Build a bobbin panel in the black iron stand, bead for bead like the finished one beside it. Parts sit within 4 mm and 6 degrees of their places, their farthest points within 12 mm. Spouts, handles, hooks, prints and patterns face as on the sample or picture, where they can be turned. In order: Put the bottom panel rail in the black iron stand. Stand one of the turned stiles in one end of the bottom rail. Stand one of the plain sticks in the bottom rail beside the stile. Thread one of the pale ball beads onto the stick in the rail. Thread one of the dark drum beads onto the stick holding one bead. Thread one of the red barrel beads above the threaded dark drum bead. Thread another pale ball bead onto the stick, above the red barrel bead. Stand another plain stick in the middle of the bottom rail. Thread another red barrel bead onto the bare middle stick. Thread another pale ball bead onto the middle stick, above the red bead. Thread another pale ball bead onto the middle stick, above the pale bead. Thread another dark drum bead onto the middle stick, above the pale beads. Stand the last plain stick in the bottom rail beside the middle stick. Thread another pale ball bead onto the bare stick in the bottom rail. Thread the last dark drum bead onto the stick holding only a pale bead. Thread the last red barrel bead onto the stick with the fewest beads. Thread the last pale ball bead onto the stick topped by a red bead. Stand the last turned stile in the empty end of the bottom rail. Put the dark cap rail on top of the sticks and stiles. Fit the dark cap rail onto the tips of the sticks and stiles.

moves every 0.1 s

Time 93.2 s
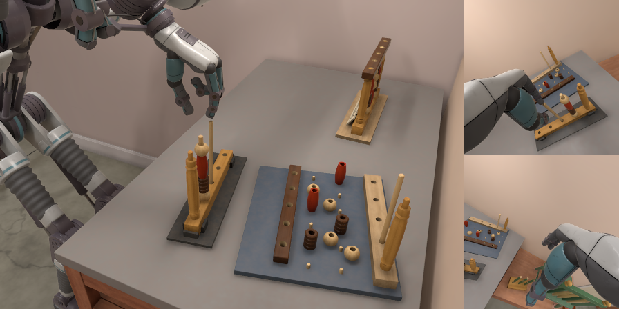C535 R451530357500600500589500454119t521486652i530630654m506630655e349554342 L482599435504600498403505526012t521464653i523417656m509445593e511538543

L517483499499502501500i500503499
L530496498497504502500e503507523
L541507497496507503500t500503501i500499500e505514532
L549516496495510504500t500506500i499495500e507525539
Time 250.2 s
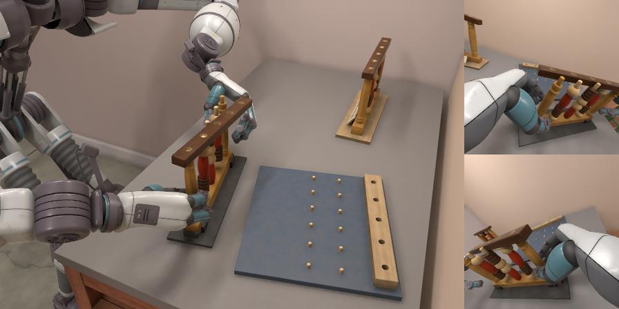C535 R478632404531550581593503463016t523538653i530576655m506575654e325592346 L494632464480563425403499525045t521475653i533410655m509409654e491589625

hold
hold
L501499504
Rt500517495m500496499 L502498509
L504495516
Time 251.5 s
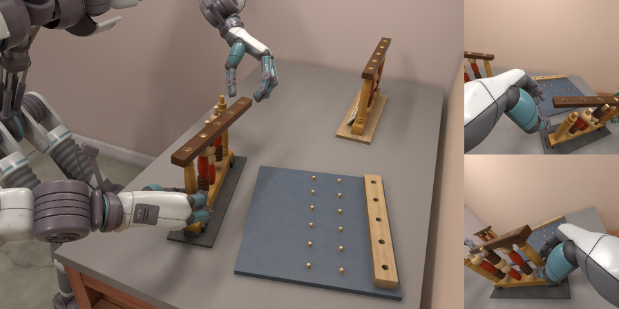C535 R478632404531550581593503462016t522538653i530575655m506575654e325592346 L508608476483578440404501529043t521474654i533410655m509410655e488571633

L497464461517505494500e544475437
L489472455517504493500e543470428
L483478452518504493500e540467422
L480482450517504493500e534467416
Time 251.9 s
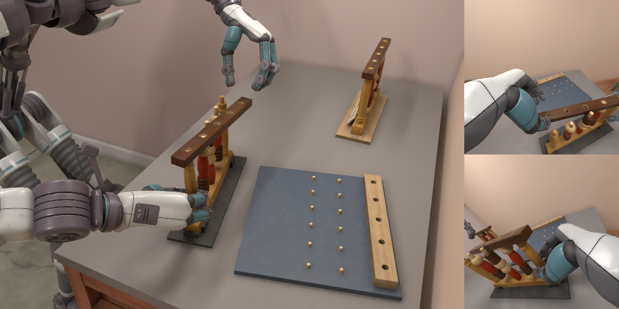C535 R478632404531550581593503463016t522538653i530575655m505575654e325591346 L505595460487591461407502536043t522474653i533411655m509410654e505559605

Re500504500 L477489450517504493500e527469413
L476487448516504493500e519467414
L475491449515504494500e511469415
L476497452513504495500e504474422
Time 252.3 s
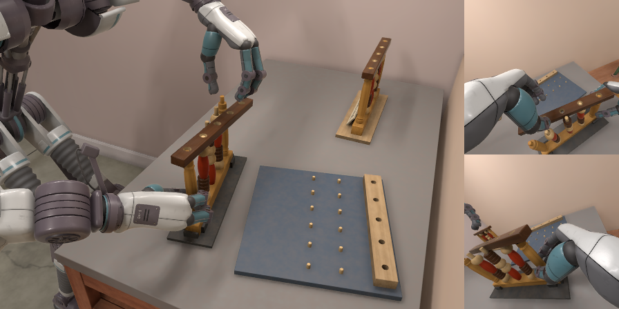C535 R478632404531550581593503463016t522538653i530575655m506575654e325592346 L497591443493598482409501541043t522474653i533411655m509410654e513547569

L478500457510503496500e499480432
L483509469506501497500e498491451
L489512480
L496514491
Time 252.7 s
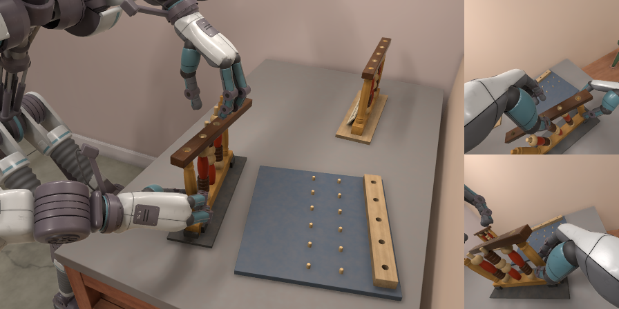C535 R478632403531549581593503463016t522538653i530575655m506575654e325592346 L488594427498600495410500543043t522474653i533411655m509410654e513542548

L499511497500501500500
L500506500
hold
hold
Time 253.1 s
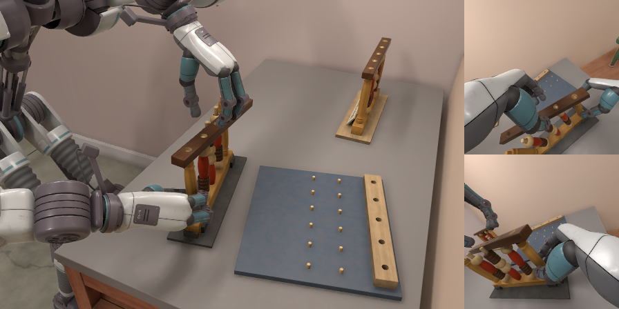C535 R478632404531550581593503463016t522538653i530575655m506575654e325592346 L488596426498600495410500544043t522474653i533411655m509410654e513544547

hold
hold
L500504498
L499507497
L499511497
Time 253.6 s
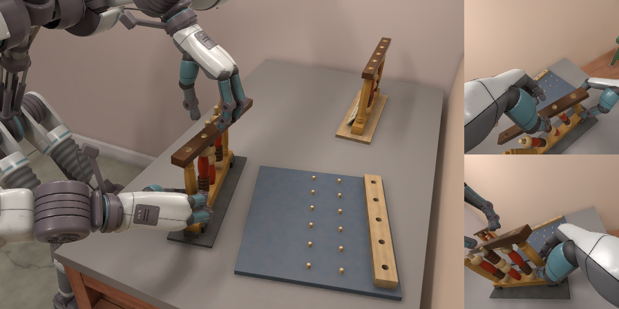C535 R478632404531550581593503462016t522538653i530575655m506575654e325592346 L488598425498600495410500544043t522474653i533411655m509410654e513544546

L499512497499500500500
L500513498
L500512499
L500511500
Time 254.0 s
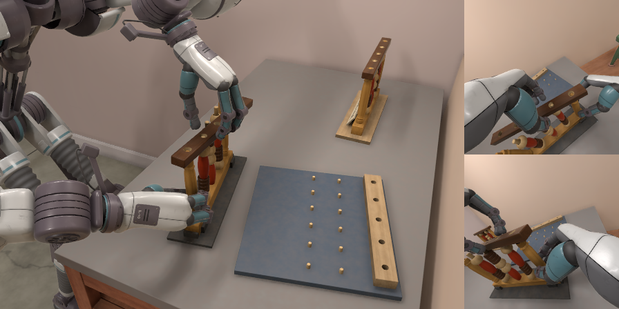C535 R478632404531550581593503463016t522538653i530575655m505575654e325592346 L488603425498600494410501544043t522474653i533411655m509410654e514548545

L500509500
hold
hold
L500500500t500499500i500502500m500502500
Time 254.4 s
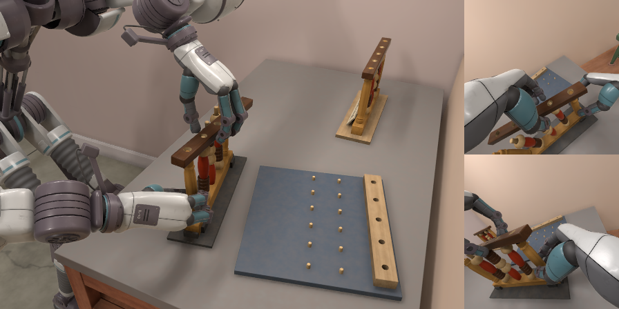C535 R478632404531550581593503463016t522538653i530575655m505575654e325592346 L488605425498600494410501544042t522474653i533411655m509411654e514549545

Lt500496500i500505500m500505500
Li500505500
Lt500496500i500506500m500505500
Lt500496500i500506500m500505500
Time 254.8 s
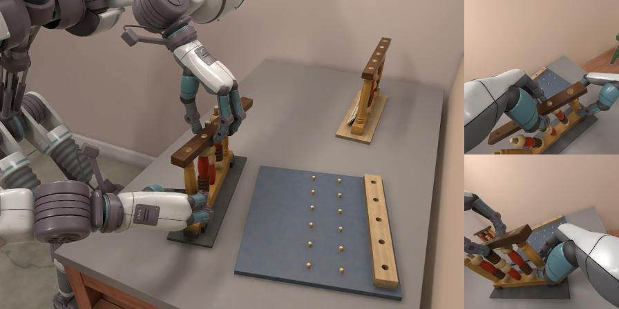C535 R478632404531550581593503463016t522538653i530575655m506575654e325592346 L488605425498600494410501544033t522470653i533416655m509416655e514549545

Lt500496500i500506500m500505500
Lt500496500i500501500m500505500
Lt500501500m500505500
Lt500496499i500504499m500502499
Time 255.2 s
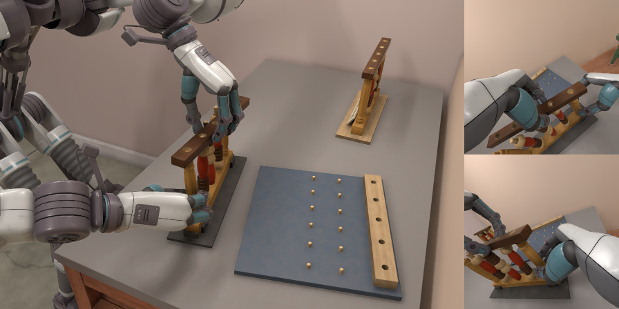C535 R478632404531550581593503463016t522538653i530575655m505575654e325592346 L488605425498600494410501544027t522468653i534419655m509421655e514549545

Lt501484496i499510498m500506497
Lt502473492i498514496m500510495
Lt502471491i498515495m499512495
Lt503471491i498516495m499513495
hold
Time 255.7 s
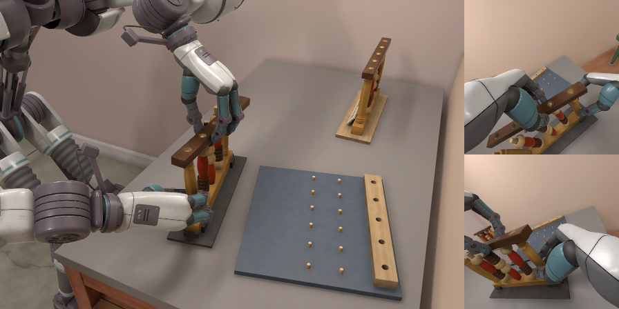C535 R478632404531550581593503463016t522538653i530575655m505575654e325592346 L488605425498600494410501544023t522466653i534422655m509422654e514549545

hold
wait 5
L500499499501500500500e499495498
L500498499502500500500
Rt499517495 L500496499502500499500
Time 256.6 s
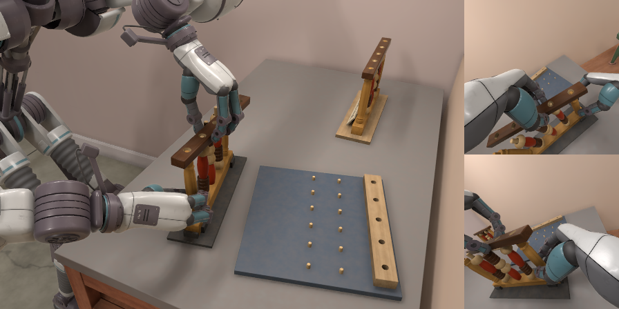C535 R478632404531550581593503463016t522538653i530575655m506575654e325592346 L488605425498600495410500544023t522466653i534422655m509422654e514548545

L500495500502500499500
L500495500502501499500
L500495500502501499500
L500496500502500499500
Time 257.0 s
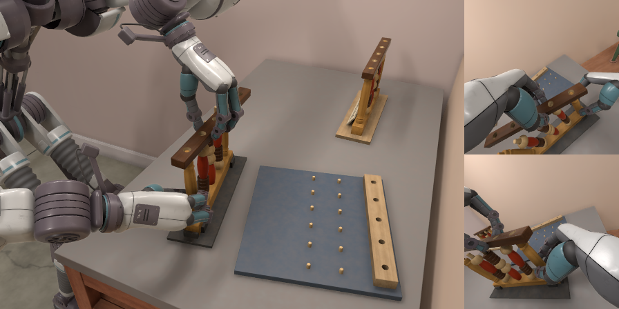C535 R478632404531550581593503463016t522538653i530575655m505575654e325592346 L488603425500600498411500545023t522466653i534422655m509422654e513546543

L500496499
L500498499501500500500
hold
hold
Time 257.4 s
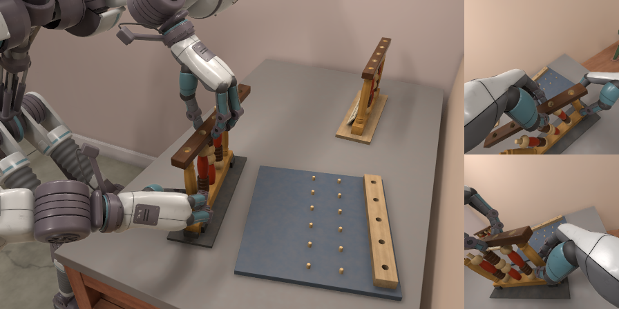C535 R478632404531550581593503463016t522538653i530575655m505575654e325592346 L488602425500600500410500545023t522466653i534422655m509422654e513545542

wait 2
L500498500501500499500
L500497499502500499500
L499496498503500498500
L499496498504500498500
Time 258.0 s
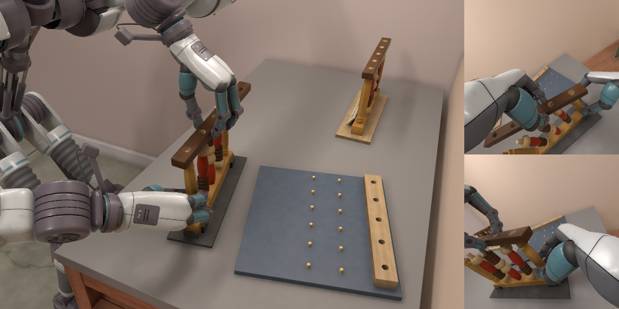C535 R478632404531550581593503463016t522538653i530575655m505575654e325592346 L488602424502600503410500544023t522466653i534422655m509422654e512544540

L498496499504499498500
L498496499503498499500
L497497500502496499500
L497498501501495500500
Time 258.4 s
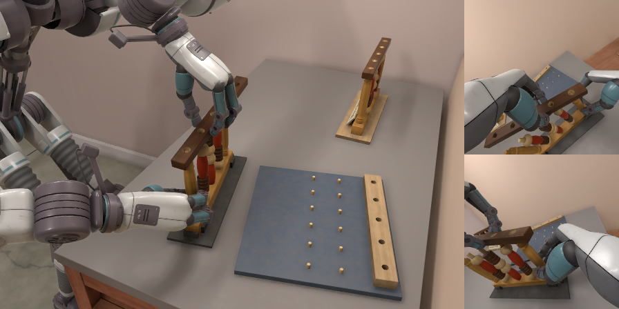C535 R478632404531550581593503463016t522538653i530575655m505575654e325592346 L487601424504600507409500543023t522466653i534422655m509422654e511541536

L496499502500494500500
L496499502500494500500e498496494
L496499502500494500500e497494493
L497498502500494501500
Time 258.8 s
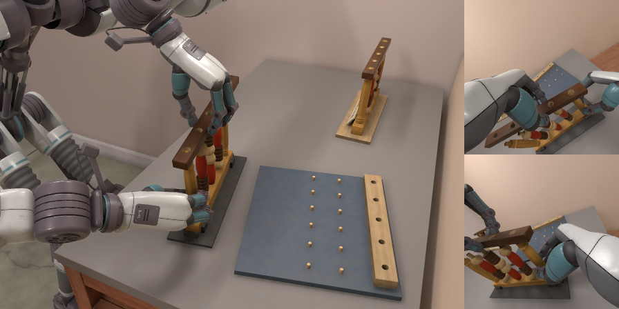C535 R478632404531550581593503463016t521538653i530575655m505575654e325592346 L485601425503600508406501534023t522466653i534422655m509422654e510540533

L497499501500495501500
L498499501500496500500
hold
L499499500
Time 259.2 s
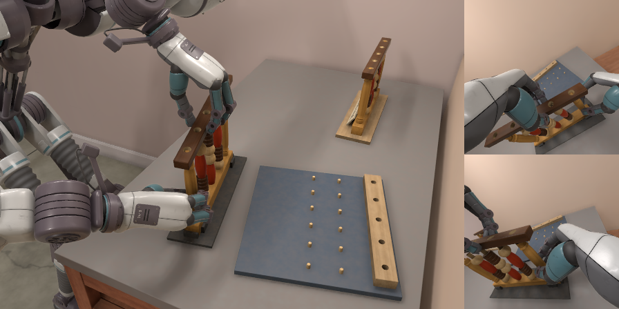C535 R478632404531550581593503463016t521539653i530575655m505575654e325592346 L484601425503600508404500528023t522466653i534422655m509422654e510540531

hold
L500499500
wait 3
L500500500499500500500
L499500500
R499502500500500499500t501517495i499484494m501495498 L499501500498500500500
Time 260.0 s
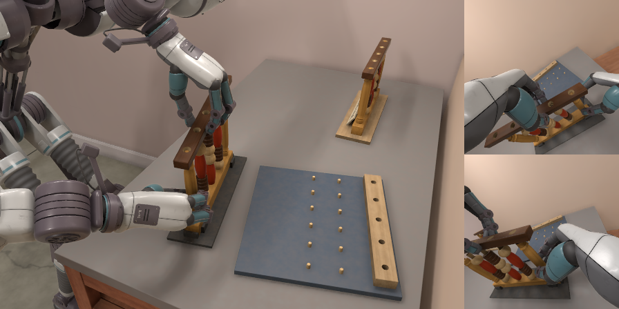C535 R478632404531550581593503463016t521538653i530575655m505575654e325592346 L484601425503600507404501528023t522466653i534422655m509422654e510540531

L499501500498500501500
L500502501498500501500
L501502501498500501500
L501502501498500500500
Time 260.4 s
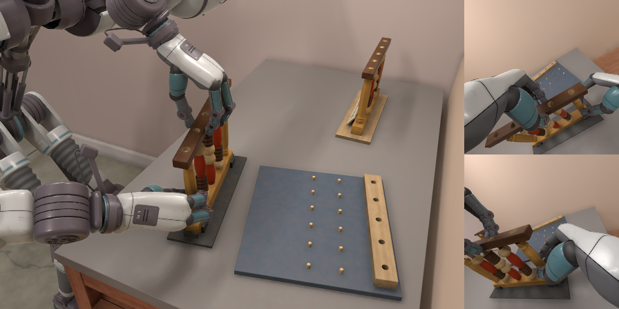C535 R478632404532549581593502463016t522538653i530575655m506575654e325592346 L484601426502600505404501528023t522466653i534422655m509422654e511541533

hold
R500501500499500501500 L500500502
R500501501 L501500502
R500501501498501501500 L501500503
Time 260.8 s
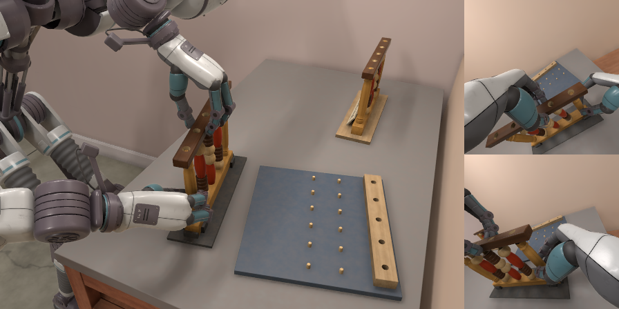C535 R478632404531550581593502463016t522538653i530575655m506575654e325592346 L484602426502600503404501528023t522466653i534422655m509422654e511541534

R500501501 L501500503
R500501501498500500500 L501499502
L501500501
R500501500
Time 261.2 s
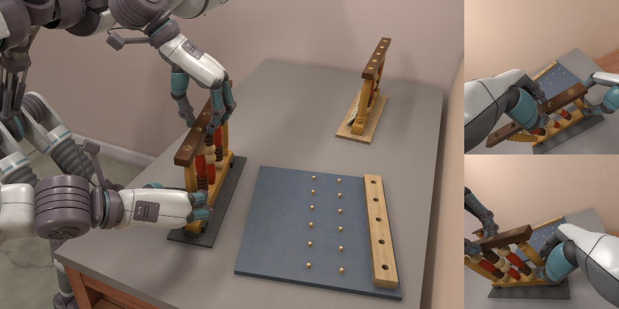C535 R478632404532552579593502462016t522538653i530575655m506575654e325591346 L484602427502600503404501528023t522466653i534422655m509422654e511542535

hold
hold
L500499500
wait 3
L500500500499500500500
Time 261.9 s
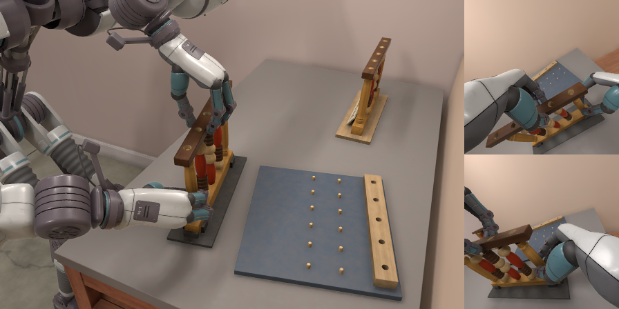C535 R478632404531552579593502462016t522538653i530575655m506575654e326591346 L484602427502600503404501528023t522466653i534422655m509422654e511542535

hold
L500501500499500499500
L500501499499500499500
R499502499501500500500
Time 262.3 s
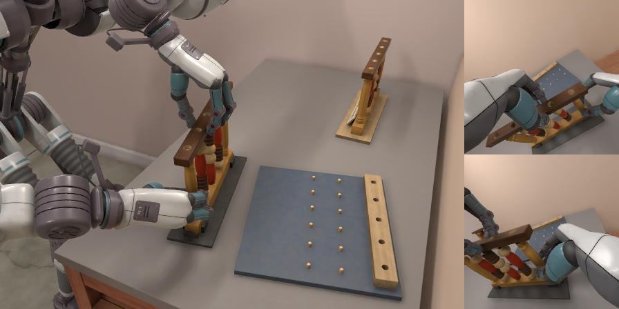C535 R478632404531552579593502462016t522538653i530575655m506575654e326591346 L484602427503600502404503528023t522466653i534422655m509422654e511542535

R499502499502500500500 L499500498
L500501497t504471490i497516494m499512495
R500501499501500500500m500496499 L500501497
R500501499501500500500 L500501499499500500500
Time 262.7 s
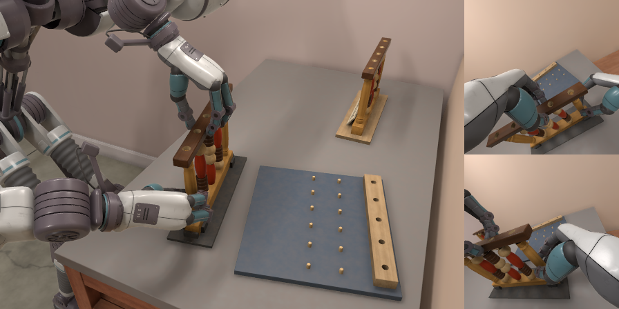C535 R478632404532550580593502462016t522538653i530575655m506575654e325592346 L484602426503600502404503528023t521466653i533422655m509422654e511542534

hold
L501501501499500500500
R500501500 L501501500499500500500
L500502500498500501500
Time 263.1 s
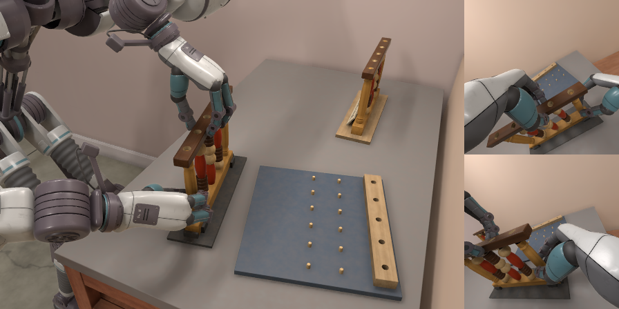C535 R478632404532550581593503462016t522538653i530575655m506575654e325592346 L484603426503600500404503528023t522466653i533422655m509422654e511543535

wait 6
R500500500t500509498i499492498m500498500
R500499500t500501500i500499500m500499500
Rt500499500i500501500m500501500
hold
